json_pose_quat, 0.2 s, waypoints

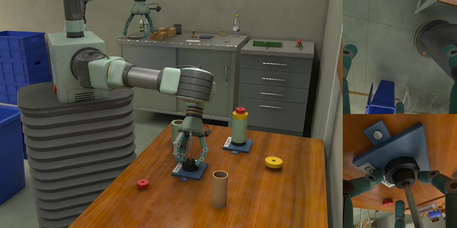R 307 -367 44, -36 -39 -84, -6 -89 44, 62, tips 0 -39 146, 36 20 147, -32 19 146. L 382 355 374, 0 0 -100, 0 -100 0, 142, tips 0 82 147, 71 -41 147, -71 -41 147. Base. Camera -135 -1364 635, 34 87 -36, 93 -37 -1
{"right": {"position": [0.307, -0.367, 0.044], "rotation": [0.218, 0.958, -0.071, -0.174], "gripper": 0.062, "thumb": [0.000, -0.039, 0.146], "index": [0.036, 0.020, 0.147], "middle": [-0.032, 0.019, 0.146]}, "left": {"position": [0.382, 0.355, 0.374], "rotation": [0.001, 1.000, 0.000, -0.001], "gripper": 0.142, "thumb": [0.000, 0.082, 0.147], "index": [0.071, -0.041, 0.147], "middle": [-0.071, -0.041, 0.147]}, "base": [0.000, 0.000, 0.000]}

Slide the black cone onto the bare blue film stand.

{"right": {"position": [0.307, -0.367, 0.062], "gripper": 0.071, "thumb": [0.000, -0.045, 0.147], "index": [0.038, 0.021, 0.147], "middle": [-0.037, 0.021, 0.147]}, "left": {"position": [0.383, 0.355, 0.374]}}
